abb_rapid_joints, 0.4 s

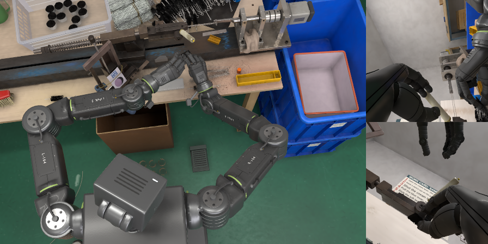R joints 68 52 -97 92 -82 -55 153, 659 -196 867, 92 36 -17, 15 7 99, 1, tips 13 34 104, 20 47 105, 6 48 105, -8 34 53, -18 34 48. L joints 90 20 -91 103 3 -31 31, 587 -156 964, 88 -29 -38, 13 91 -40, 26, tips 13 -20 104, 18 -58 105, 3 -59 106, -10 -59 102, -23 -61 92. Torso joints 556. Base. Camera 0 -175 1983, 34 1 -94, -8 -100 -4
T_ROB_R: MoveAbsJ [68.2,51.5,-97.0,92.4,-81.7,-55.4,153.1], vmax, fine, tool0;
T_ROB_R: g_MoveTo 0.9;
T_ROB_R: Set_thumb [13.2,33.7,104.1];
T_ROB_R: Set_index [20.2,46.8,105.3];
T_ROB_R: Set_middle [5.6,47.6,105.3];
T_ROB_R: Set_ring [-8.0,33.8,52.9];
T_ROB_R: Set_little [-18.1,33.7,47.7];
T_ROB_L: MoveAbsJ [89.7,20.2,-90.9,102.8,2.7,-31.1,30.6], vmax, fine, tool0;
T_ROB_L: g_MoveTo 25.8;
T_ROB_L: Set_thumb [12.7,-20.3,104.4];
T_ROB_L: Set_index [17.7,-58.4,105.1];
T_ROB_L: Set_middle [3.2,-58.9,105.5];
T_ROB_L: Set_ring [-10.5,-59.2,102.3];
T_ROB_L: Set_little [-23.2,-61.0,92.0];
Set_torso [556.5];
Set_base [0.0,0.0,0.0];

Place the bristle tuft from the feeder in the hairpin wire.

T_ROB_R: MoveAbsJ [67.9,47.4,-91.2,82.1,-80.5,-64.0,151.0], vmax, fine, tool0;
T_ROB_R: g_MoveTo 0.0;
T_ROB_R: Set_thumb [13.8,35.9,103.4];
T_ROB_R: Set_index [19.9,45.4,104.9];
T_ROB_R: Set_middle [5.3,45.7,104.8];
T_ROB_R: Set_ring [-8.1,33.8,53.7];
T_ROB_R: Set_little [-18.0,33.8,47.7];
T_ROB_L: g_MoveTo 26.1;
T_ROB_L: Set_thumb [12.1,-19.6,104.5];
T_ROB_L: Set_index [17.7,-58.0,105.1];
T_ROB_L: Set_middle [3.2,-58.9,105.6];
